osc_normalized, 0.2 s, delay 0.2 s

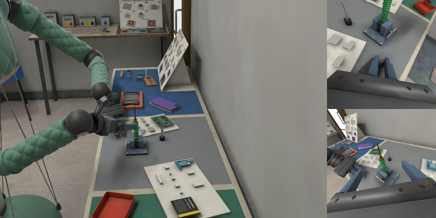R 699 -300 146, 54 75 -37, 81 -58 0, 110. L 656 -149 22, 43 -63 -65, -83 -56 1, 17. Base. Camera 903 -1485 743, -4 91 -42, 100 3 -2

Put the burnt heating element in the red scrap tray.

[0.000, 0.000, 0.000, 0.000, 0.000, 0.000, -1.00, -0.003, 0.013, 0.203, -0.006, -0.011, -0.001, 0.69, 0.000, 0.000, 0.000]
